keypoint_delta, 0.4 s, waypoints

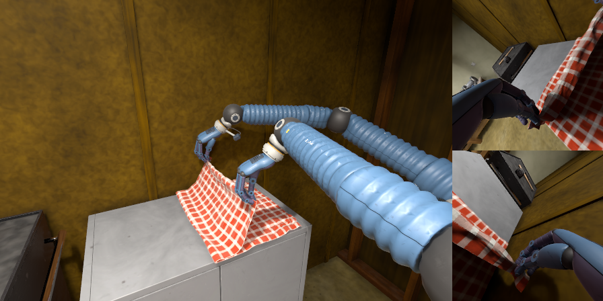R -97 386 989, -15 96 22, -96 -9 -28, 0, tips 14 30 144, 23 43 143, 5 45 143, -11 42 138. L 69 386 651, -4 100 -1, 99 4 14, 0, tips 14 -31 144, 23 -44 143, 6 -44 142, -11 -42 137. Camera 1455, 0 33 94, 100 1 0

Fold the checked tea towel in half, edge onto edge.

R546544526512500498512502498t501515499i498492496m500494497r500501500 L552544525502500500502501499t502485499i498507497m499504498r500500500
